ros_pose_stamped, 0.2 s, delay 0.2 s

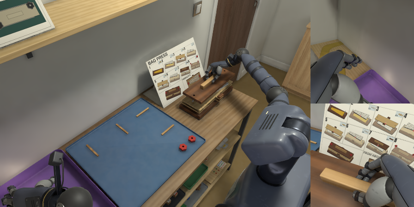R 549 -594 157, 3 48 -88, 100 -6 1, 18, tips 16 29 124, 24 62 126, 6 62 125, -10 43 56, -22 42 51. L 535 446 421, 69 -33 -65, -48 -87 -7, 96, tips 15 12 123, 21 -106 124, 4 -106 125, -13 -107 122, -28 -104 102. Camera 66 488 1029, 47 -56 -68, -77 -64 -1
right_pose: {position: {x: 0.5488, y: -0.5936, z: 0.1573}, orientation: {x: -0.704, y: -0.665, z: -0.184, w: 0.168}}
right_gripper: {position: 0.0182}
right_thumb: {thumb_x: 0.0158, thumb_y: 0.0286, thumb_z: 0.1245}
right_index: {index_x: 0.0237, index_y: 0.0617, index_z: 0.1256}
right_middle: {middle_x: 0.0064, middle_y: 0.0619, middle_z: 0.1253}
right_ring: {ring_x: -0.0101, ring_y: 0.0428, ring_z: 0.0560}
right_little: {little_x: -0.0218, little_y: 0.0419, little_z: 0.0508}
left_pose: {position: {x: 0.5354, y: 0.4463, z: 0.4207}, orientation: {x: 0.875, y: -0.241, z: 0.413, w: 0.074}}
left_gripper: {position: 0.0960}
left_thumb: {thumb_x: 0.0150, thumb_y: 0.0120, thumb_z: 0.1231}
left_index: {index_x: 0.0211, index_y: -0.1056, index_z: 0.1242}
left_middle: {middle_x: 0.0040, middle_y: -0.1062, middle_z: 0.1253}
left_ring: {ring_x: -0.0126, ring_y: -0.1069, ring_z: 0.1215}
left_little: {little_x: -0.0282, little_y: -0.1044, little_z: 0.1022}

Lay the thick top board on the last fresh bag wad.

right_pose: {position: {x: 0.5486, y: -0.5928, z: 0.1503}, orientation: {x: -0.704, y: -0.665, z: -0.184, w: 0.168}}
right_gripper: {position: 0.0032}
right_thumb: {thumb_x: 0.0204, thumb_y: 0.0558, thumb_z: 0.1143}
right_index: {index_x: 0.0215, index_y: 0.0469, index_z: 0.1206}
right_middle: {middle_x: 0.0053, middle_y: 0.0504, middle_z: 0.1202}
right_ring: {ring_x: -0.0105, ring_y: 0.0423, ring_z: 0.0558}
right_little: {little_x: -0.0214, little_y: 0.0419, little_z: 0.0507}
left_pose: {position: {x: 0.5349, y: 0.4466, z: 0.4208}, orientation: {x: 0.875, y: -0.241, z: 0.413, w: 0.074}}
